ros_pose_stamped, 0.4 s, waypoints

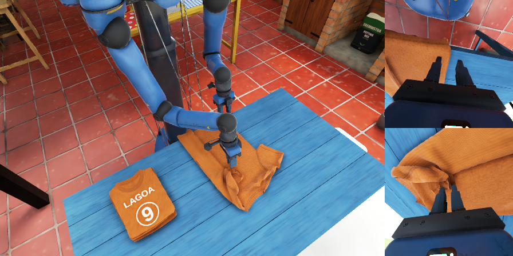R 522 -1 834, 23 1 -97, -96 15 -23, 16. L 273 142 833, 14 0 -99, 0 100 0, 36. Base. Camera 863 -331 1676, -56 27 -79, 51 86 -7
right_pose: {position: {x: 0.5221, y: -0.0007, z: 0.8337}, orientation: {x: -0.650, y: 0.751, z: -0.072, w: 0.092}}
right_gripper: {position: 0.0156}
left_pose: {position: {x: 0.2730, y: 0.1423, z: 0.8326}, orientation: {x: -0.002, y: 0.998, z: 0.002, w: 0.069}}
left_gripper: {position: 0.0360}
base: {forward: 0.0000, left: 0.0000, turn_left: 0.000}

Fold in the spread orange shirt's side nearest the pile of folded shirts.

right_pose: {position: {x: 0.5265, y: 0.0075, z: 0.8561}, orientation: {x: -0.573, y: 0.811, z: -0.067, w: 0.101}}
right_gripper: {position: 0.0206}
left_pose: {position: {x: 0.2731, y: 0.1423, z: 0.8326}, orientation: {x: -0.001, y: 0.998, z: 0.002, w: 0.069}}
base: {forward: -0.0001, left: 0.0000, turn_left: 0.000}
